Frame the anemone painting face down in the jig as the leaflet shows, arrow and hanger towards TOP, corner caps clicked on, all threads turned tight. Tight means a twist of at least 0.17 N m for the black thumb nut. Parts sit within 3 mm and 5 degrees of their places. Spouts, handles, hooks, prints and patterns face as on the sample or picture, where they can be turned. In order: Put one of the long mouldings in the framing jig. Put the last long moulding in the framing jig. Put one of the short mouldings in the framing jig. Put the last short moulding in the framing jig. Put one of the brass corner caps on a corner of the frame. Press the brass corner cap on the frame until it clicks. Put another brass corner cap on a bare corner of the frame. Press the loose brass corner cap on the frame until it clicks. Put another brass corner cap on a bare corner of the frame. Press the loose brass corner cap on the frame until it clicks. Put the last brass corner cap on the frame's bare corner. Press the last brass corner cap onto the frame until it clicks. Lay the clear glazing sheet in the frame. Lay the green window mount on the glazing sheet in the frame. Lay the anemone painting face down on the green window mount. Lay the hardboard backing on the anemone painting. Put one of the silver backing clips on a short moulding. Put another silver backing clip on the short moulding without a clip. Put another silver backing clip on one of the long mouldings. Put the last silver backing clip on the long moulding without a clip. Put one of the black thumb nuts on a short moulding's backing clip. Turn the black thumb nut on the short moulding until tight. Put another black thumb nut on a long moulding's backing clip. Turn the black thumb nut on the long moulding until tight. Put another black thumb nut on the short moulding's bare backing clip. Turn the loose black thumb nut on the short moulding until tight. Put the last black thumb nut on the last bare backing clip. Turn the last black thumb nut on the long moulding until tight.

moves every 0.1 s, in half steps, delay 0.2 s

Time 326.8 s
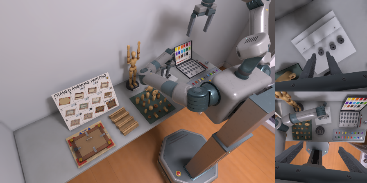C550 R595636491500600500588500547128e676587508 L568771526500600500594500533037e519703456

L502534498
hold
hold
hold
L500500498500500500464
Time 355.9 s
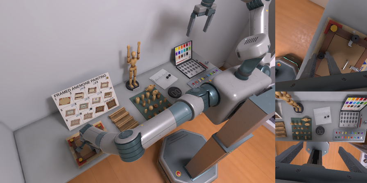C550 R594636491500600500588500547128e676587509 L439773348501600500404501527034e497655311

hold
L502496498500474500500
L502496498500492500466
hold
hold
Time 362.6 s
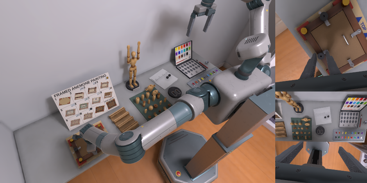C550 R594636491500600500588500547128e676587509 L439773348500600500471500596033e498656311

L502496500500354500500
L502496500500354500500
L502498500500360500500
L502498498500396502500e498502502
hold
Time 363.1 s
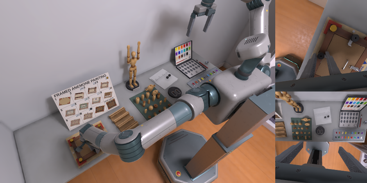C550 R594636491500600500588500547128e676587509 L439773348501600500404501529033e497655311

hold
L504496498500492500467
hold
L504498500
hold
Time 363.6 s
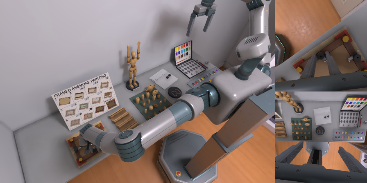C550 R594636491500600500588500547128e676587509 L439773348500600500401500484028e497655311

L502498500500508500500
L502498500500546500500
L502498500500590500500
L502498500500626500500
L502498500500642500500
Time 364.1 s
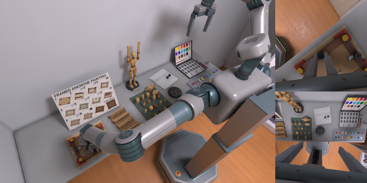C550 R594636491500600500588500547128e676587509 L439773348500600500400500494022e497655311

L502498500500648500500e500510498
L502498500500652500500
L502498500500652500500
L502498498500652500500
L504498498500652500500
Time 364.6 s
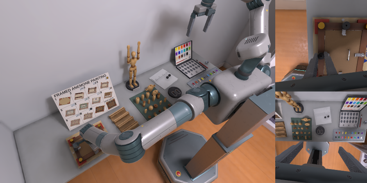C550 R594636491500600500588500547128e676587509 L439773348500600500437500578022e498656311

L504498498500652500500e500510498
L504498498500652500500
L502498498500652500500
L502498500500654500500
L502498500500654500500e500508500
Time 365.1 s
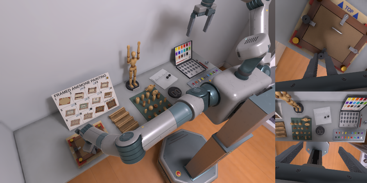C550 R594636491500600500588500547128e676587509 L439773348500600500534500594022e498657310

L502498500500652500500
L502498498500652500500
L502498498500652500500
L502498498500652500500e500512498
L502498498500652500500
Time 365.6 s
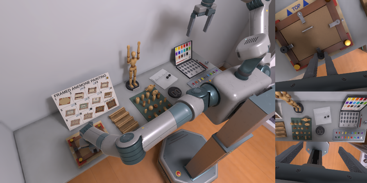C550 R595636491500600500588500547128e676587509 L439773348500600500598500520022e498658310

L502498498500652500500
L502498498500654500500
L502498498500646500500
L502498500500610500500
hold
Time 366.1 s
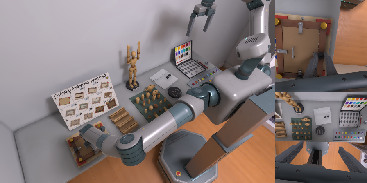C550 R594636491500600500588500547128e676587509 L439773348500600500569500427023e499659309

hold
hold
hold
hold
L504498498500504500511
